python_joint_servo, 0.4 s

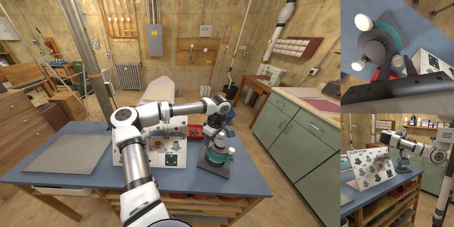R joints -30 102 84 110 77 91 59, 651 -205 172, 0 -1 -100, -64 77 0, 35. Torso joints 671. Base. Camera 258 -1 630, 82 -1 -57, -1 -100 0
arm.servo_j([-0.527, 1.772, 1.463, 1.927, 1.339, 1.593, 1.028])
arm.gripper.move(0.035)
torso.move(0.671)
base.move(0.000, 0.000, 0.000)

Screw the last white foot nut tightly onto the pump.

arm.servo_j([-0.533, 1.854, 1.516, 1.932, 1.286, 1.516, 0.152])
